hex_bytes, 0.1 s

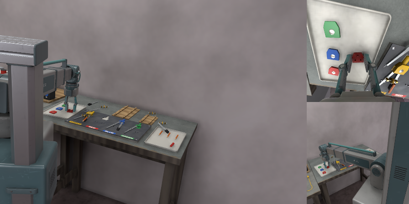R -417 585 1468, 0 100 0, 100 0 -1, 33. Base. Camera 607, 4 31 95, 99 -13 0

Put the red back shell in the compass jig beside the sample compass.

7FD8067CD800800800B43800800800
